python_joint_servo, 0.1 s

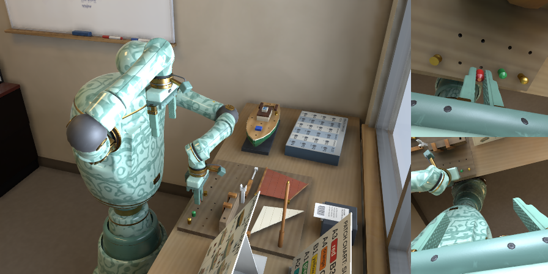R joints 148 47 -86 112 -97 143 -160, 303 -200 1278, 0 0 -100, 0 -100 0, 110. L joints 84 2 -91 102 -140 111 64, 354 -65 899, 0 -1 -100, -1 -100 1, 13. Torso joints 305. Base. Camera 745 -1089 1800, -29 82 -50, 94 33 -1
right.servo_j([2.590, 0.816, -1.509, 1.962, -1.694, 2.504, -2.796])
right.gripper.move(0.110)
left.servo_j([1.472, 0.041, -1.590, 1.786, -2.446, 1.935, 1.111])
left.gripper.move(0.013)
torso.move(0.305)
base.move(0.000, 0.000, 0.000)

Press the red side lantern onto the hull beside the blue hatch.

right.servo_j([2.590, 0.815, -1.508, 1.962, -1.693, 2.503, -2.795])
left.servo_j([1.534, 0.119, -1.550, 1.862, -2.393, 1.974, 1.082])
left.gripper.move(0.000)
